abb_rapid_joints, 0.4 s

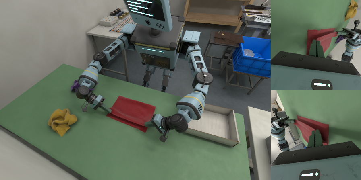R joints 114 21 -86 37 137 -75 -2, 690 -122 38, -3 79 -61, 13 -61 -78, 2. L joints 115 28 -91 46 140 -69 2, 685 145 37, 2 -78 -62, -8 -62 78, 2. Torso joints 333. Base. Camera 1038 264 751, -60 -31 -73, -41 91 -5
T_ROB_R: MoveAbsJ [113.7,21.0,-86.0,37.4,136.7,-75.3,-1.7], vmax, fine, tool0;
T_ROB_R: g_MoveTo 1.7;
T_ROB_L: MoveAbsJ [114.9,27.6,-90.8,46.5,139.9,-69.2,1.7], vmax, fine, tool0;
T_ROB_L: g_MoveTo 1.8;
Set_torso [332.6];
Set_base [0.0,0.0,0.0];

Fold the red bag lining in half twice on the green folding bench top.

T_ROB_R: MoveAbsJ [113.6,21.7,-86.6,38.7,136.0,-73.7,1.4], vmax, fine, tool0;
T_ROB_R: g_MoveTo 0.0;
T_ROB_L: MoveAbsJ [115.4,27.1,-91.7,46.7,138.9,-67.8,4.6], vmax, fine, tool0;
T_ROB_L: g_MoveTo 0.0;
Set_base [0.1,0.0,0.0];
